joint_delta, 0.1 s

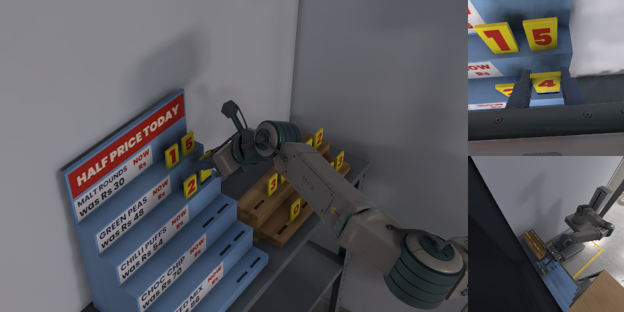R joints -73 72 -92 88 -82 -47 -33, 720 301 269, 78 11 -62, 13 -99 0, 35. Torso joints 533. Camera 1 970 1121, 52 -55 -65, -72 -69 0

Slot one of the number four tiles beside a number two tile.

R499505507505510507492490
